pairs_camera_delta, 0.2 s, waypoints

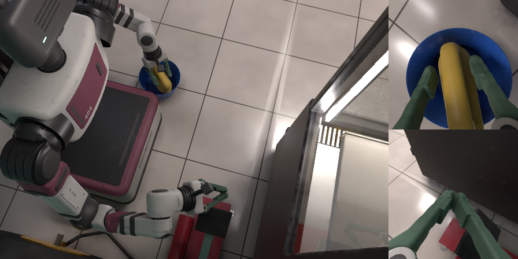R 81 184 1038, 80 -1 60, 12 98 -14, 0. L -130 -210 1435, 20 59 78, -78 58 -24, 48. Camera 1379, 2 -35 -94

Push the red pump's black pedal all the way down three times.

R: position x=-3 y=+17 z=+0 rotation rx=-4.3 ry=+0.3 rz=+1.9 grip=+1 | L: position x=-2 y=-11 z=-20
